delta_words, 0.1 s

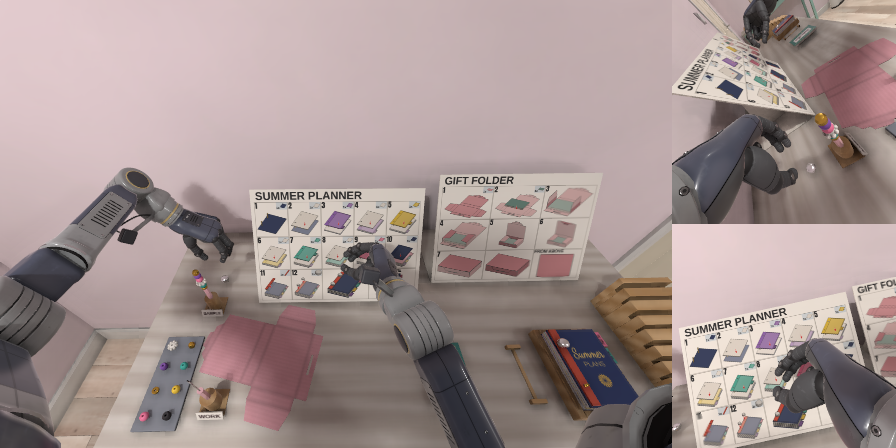R 28 486 370, -65 61 44, 41 -20 89, 13, tips 15 33 124, 24 61 126, 6 61 125, -10 40 66, -21 39 60. L -314 554 440, 0 100 0, -100 0 -2, 32, tips 15 -23 124, 24 -70 125, 7 -71 126, -10 -41 66, -21 -39 60. Base. Camera 664, 0 70 71, 100 0 0

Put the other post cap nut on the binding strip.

R right 0 open 1t500499500i500500500m500500500r500500499l500500500 L down 39 near 1 tipaway 0t499500500i500500500r500500500l500500500 B500500500
